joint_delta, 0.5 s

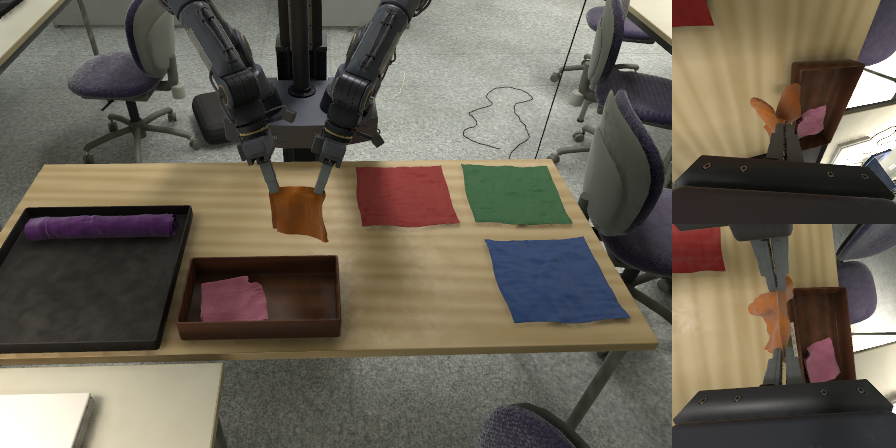R joints -9 37 10 92 -25 36 -59, 563 -49 195, 33 28 -90, 94 -5 33, 5. L joints -8 38 9 90 -17 37 -73, 568 55 194, 30 -32 -90, 94 -5 33, 2. Torso joints 473. Base. Camera 1501 57 927, -74 3 -67, 3 100 1

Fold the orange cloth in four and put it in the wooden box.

R521506519491504498458495 L474492474514487477548498 B500500500
